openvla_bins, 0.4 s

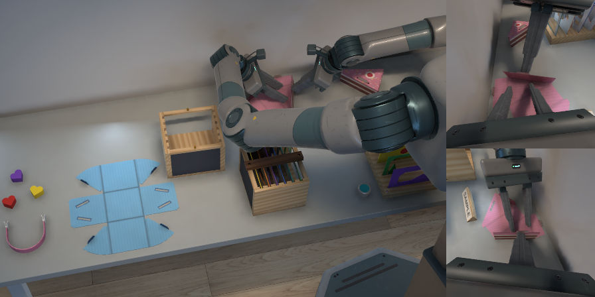R 229 -189 2169, -48 33 81, 26 -83 49, 0. L 181 -177 2205, 68 31 67, 23 77 -59, 46. Base. Camera 1658, 0 -61 -79

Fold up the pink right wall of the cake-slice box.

131 120 114 126 120 120 30 128 127 127 128 128 128 92 128 128 128
